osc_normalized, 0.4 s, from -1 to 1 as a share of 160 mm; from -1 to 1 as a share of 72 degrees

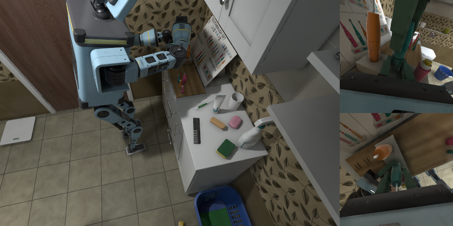R 521 68 118, 1 -1 -100, -41 -91 0, 35. L 520 70 60, 7 -98 -21, -100 -7 -1, 27. Base. Camera 11 -904 974, 23 50 -84, 92 -39 1

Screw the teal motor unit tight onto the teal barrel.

[0.001, -0.002, -0.005, -0.013, 0.001, 0.670, 0.37, 0.000, 0.000, 0.000, 0.000, 0.000, 0.000, 1.00, 0.000, 0.000, 0.000]
